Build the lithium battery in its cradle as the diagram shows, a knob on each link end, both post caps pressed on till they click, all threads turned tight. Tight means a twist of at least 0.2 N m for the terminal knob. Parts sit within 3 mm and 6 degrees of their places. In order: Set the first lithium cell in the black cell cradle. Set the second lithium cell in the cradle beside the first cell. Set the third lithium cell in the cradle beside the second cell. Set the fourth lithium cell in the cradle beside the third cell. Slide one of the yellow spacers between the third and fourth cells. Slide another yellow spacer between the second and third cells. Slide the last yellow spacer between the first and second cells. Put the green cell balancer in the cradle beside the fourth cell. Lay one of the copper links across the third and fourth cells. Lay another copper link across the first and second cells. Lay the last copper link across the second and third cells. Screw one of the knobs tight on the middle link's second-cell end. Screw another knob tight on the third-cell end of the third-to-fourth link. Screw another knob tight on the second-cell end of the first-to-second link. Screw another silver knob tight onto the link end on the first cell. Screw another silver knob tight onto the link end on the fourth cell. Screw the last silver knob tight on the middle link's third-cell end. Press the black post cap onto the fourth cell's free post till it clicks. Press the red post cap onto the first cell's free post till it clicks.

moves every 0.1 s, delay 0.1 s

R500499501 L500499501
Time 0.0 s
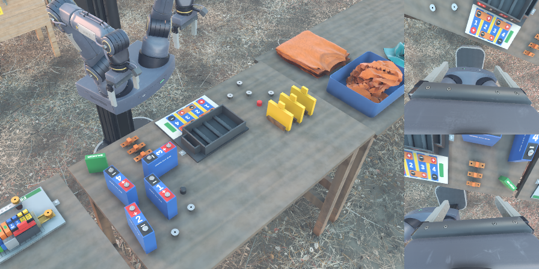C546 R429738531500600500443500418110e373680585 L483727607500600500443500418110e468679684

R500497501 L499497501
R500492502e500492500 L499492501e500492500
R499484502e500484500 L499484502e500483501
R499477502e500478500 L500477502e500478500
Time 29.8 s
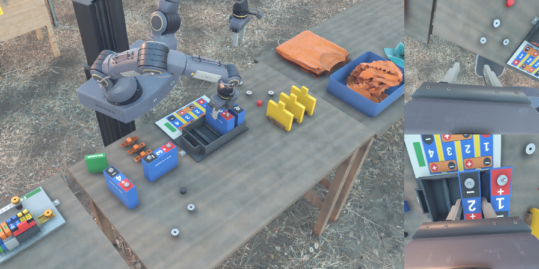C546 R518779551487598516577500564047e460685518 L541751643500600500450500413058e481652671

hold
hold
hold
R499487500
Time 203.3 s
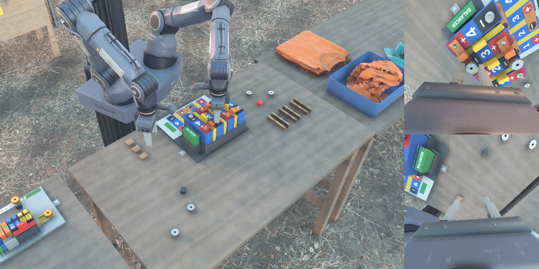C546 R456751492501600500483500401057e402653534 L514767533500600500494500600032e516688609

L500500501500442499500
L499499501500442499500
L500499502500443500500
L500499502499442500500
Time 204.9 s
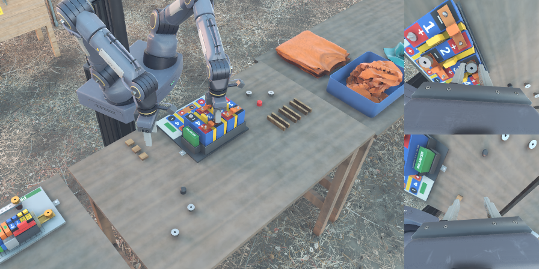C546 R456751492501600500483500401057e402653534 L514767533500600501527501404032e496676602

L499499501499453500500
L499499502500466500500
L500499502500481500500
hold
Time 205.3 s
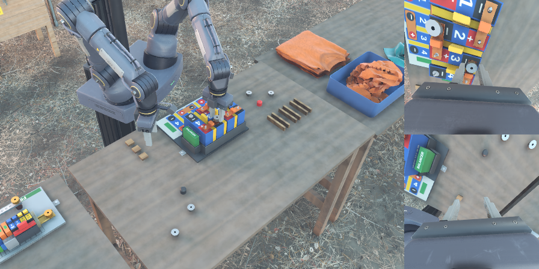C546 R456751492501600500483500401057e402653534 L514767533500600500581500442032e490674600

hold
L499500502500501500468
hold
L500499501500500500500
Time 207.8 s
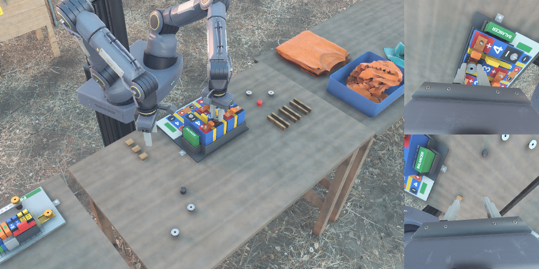C546 R456751492501600500483500401057e402653534 L514767533501600500422500563024e512685608

L499498501500557500500
L500498501501558500500e511513502
L500498501501558500500
L500498501500558501500
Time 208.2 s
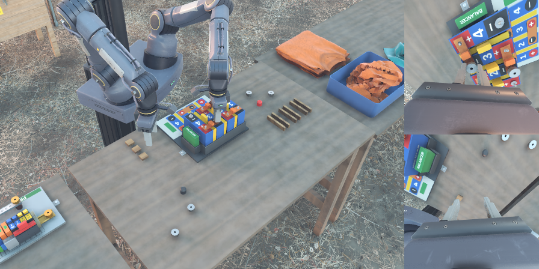C546 R456751492501600500483500401057e402653534 L514767533501600500494500600024e516689609

L500498501500558501500
L500498501500556500500
L499498501500547500500
L499498501500534500510
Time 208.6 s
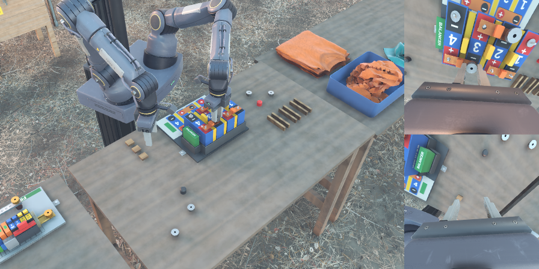C546 R456751492501600500483500401057e402653534 L514767533500600500570500572024e520693610

L499498501500518500508
L499498501500507500500
hold
hold
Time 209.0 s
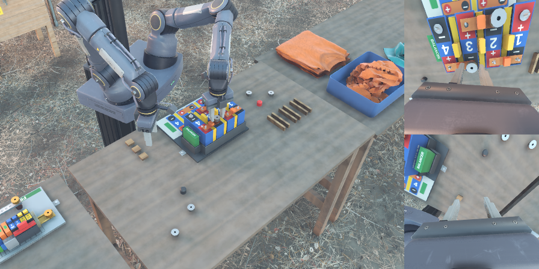C546 R456751492501600500483500401057e402653534 L514767533500600500589500546034e520694610

L500500502
hold
hold
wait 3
L500499501499478500500e500500500
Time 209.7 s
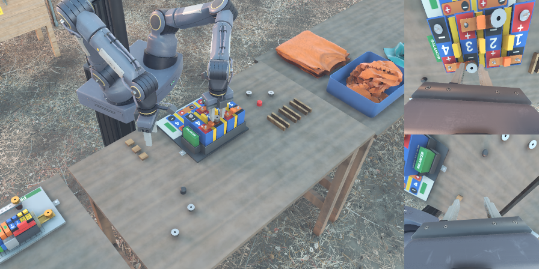C546 R456751492501600500483500401057e402653534 L514767533500600501589500546032e520694610

L500499501499455500500
L500499502500444500500
L499499502500443500500
L499499501500443500500
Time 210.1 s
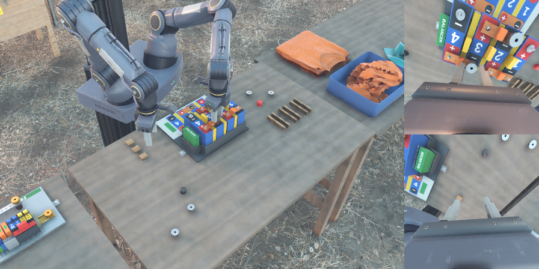C546 R456751492501600500483500401057e402653534 L514767533500600500546500589032e519692610

L499499501500443500500e493493497
L500499501500443499500
L500499501500445499500
L500499502500444500500
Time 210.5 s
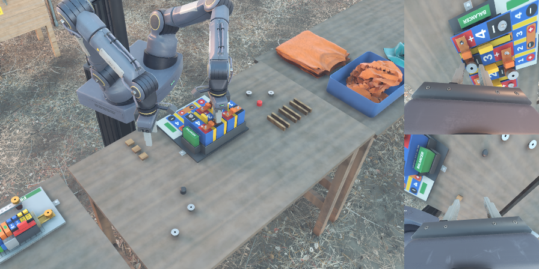C546 R456751492501600500483500401057e402653534 L514767533500600500466500594032e516688609

L499499501499443500500
L500499502500442500500
L499499501500443500500e491493496
L500499502500444500500
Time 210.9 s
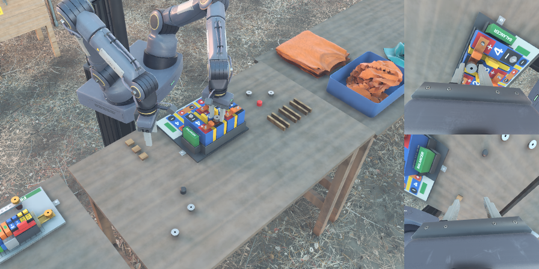C546 R456751492501600500483500401057e402653534 L514767533500600500408500540032e511684607

L500499502500443500500
L500499501500442500500
L499499501500444500500
L499499501499444500500
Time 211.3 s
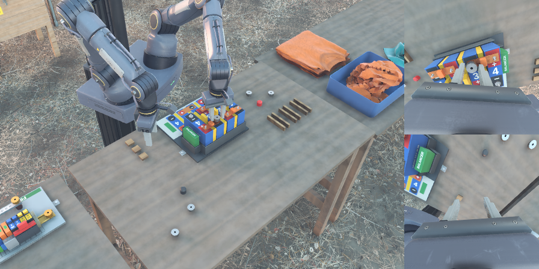C546 R456751492501600500483500401057e402653534 L514767533500600501408500460032e506680606

L500499502500443499500
L500499502500443500500e489496495
L499499501500444500500
L500499501500443500500
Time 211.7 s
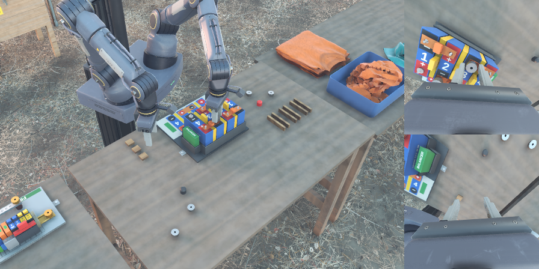C546 R455751492501600500483500401057e402653534 L514767533500600500467500406032e501677604

L500499501500446499500
L499499502499456499500
L499499502499467500500
L500499502500481500500
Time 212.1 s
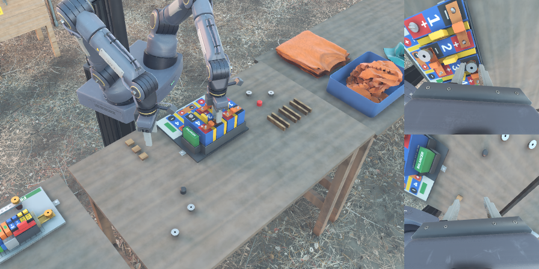C546 R456751492501600500483500401057e402653534 L514767533500600500536500407032e495675602

L500500501
hold
L500499501499501500468
hold
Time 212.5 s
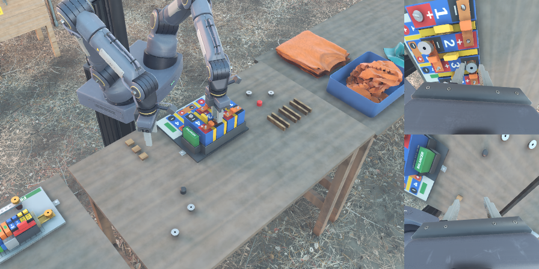C546 R456751492501600500483500401057e402653534 L514767533500600501546500411032e494675601

L500499502500500500500
hold
hold
hold
L499500501500523500500
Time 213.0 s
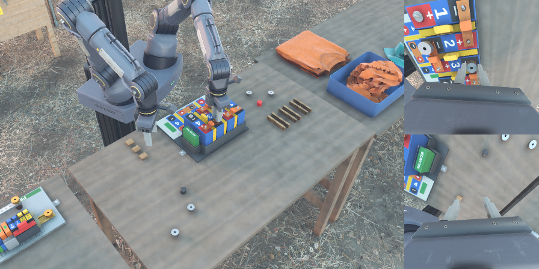C546 R456751492501600500483500401057e402653534 L514767533500600500546500411024e494675601

L499500501500546500500
L499500501500556500500
L499500501500556500500e518508506
L499500501500557500500
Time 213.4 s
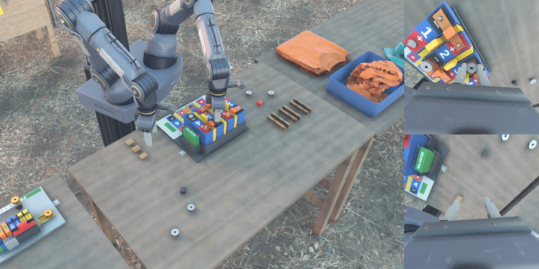C546 R456751492501600500483500401057e402653534 L514767533501600500487500401024e499677604

L499500501500557501500
L499500501501556501500
L499500501500557500500
L499500501500557500500
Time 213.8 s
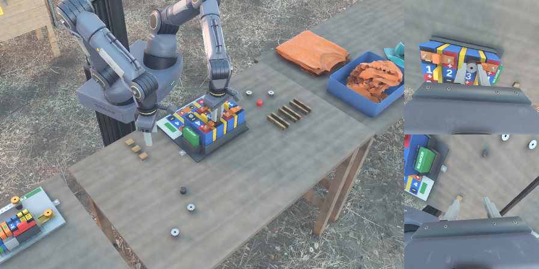C546 R456751492501600500483500401057e402653534 L514767533500600500424500435024e504679605

L499500501500556500500
L499500501500557500500
L499500501500558500500
L499499501500556500500e514511504
